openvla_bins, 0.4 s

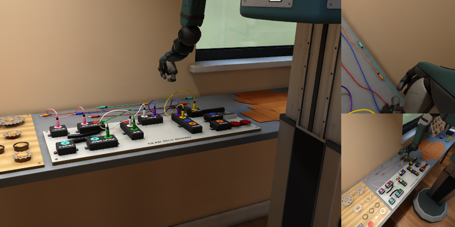R -12 -129 1360, -1 89 46, -56 -39 73, 7, tips 18 31 107, 18 63 108, 6 43 75. Base. Camera 426, 2 -95 -31

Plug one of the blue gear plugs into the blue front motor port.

153 159 177 107 160 152 20 128 128 128 128 128 128 128 128 128 128 128 128
